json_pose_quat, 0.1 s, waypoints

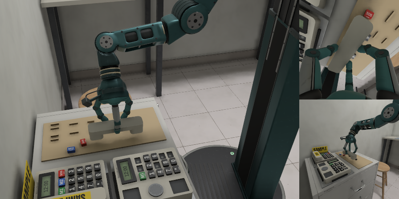R 484 171 81, 0 0 -100, 18 -98 0, 52, tips 0 -40 153, 28 16 151, -28 16 151. Base. Camera 411 914 696, -4 -81 -58, -100 5 0
{"arm": {"position": [0.484, 0.171, 0.081], "rotation": [0.000, 0.996, 0.092, 0.000], "gripper": 0.052, "thumb": [0.000, -0.040, 0.153], "index": [0.028, 0.016, 0.151], "middle": [-0.028, 0.016, 0.151]}, "base": [0.000, 0.000, 0.000]}

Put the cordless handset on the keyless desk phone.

{"arm": {"position": [0.468, 0.184, 0.095], "rotation": [-0.002, 0.996, 0.095, 0.001], "gripper": 0.038, "thumb": [0.000, -0.025, 0.149], "index": [0.021, 0.009, 0.148], "middle": [-0.022, 0.008, 0.149]}}
